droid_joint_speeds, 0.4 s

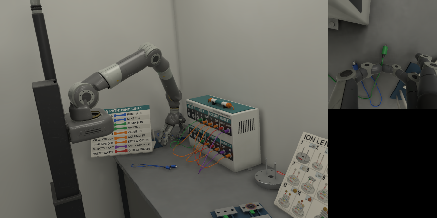R joints -4 64 28 86 -48 49 -155, 603 246 31, -6 2 -100, -99 -14 6, 0, tips 0 -13 158, 30 96 176, 0 7 161, -30 96 176. Torso joints 961. Base. Camera -117 -1414 689, 36 90 -25, 91 -39 -11

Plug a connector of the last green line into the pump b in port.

[-0.02, 0.08, -0.04, 0.00, -0.02, -0.10, 0.07, 1.00, 0.000, 0.000, 0.000, 0.000, 0.005, -0.002, 0.000, 0.000, 0.000, 0.000, 0.006, -0.003, 0.000, 0.000, 0.000, 0.000]
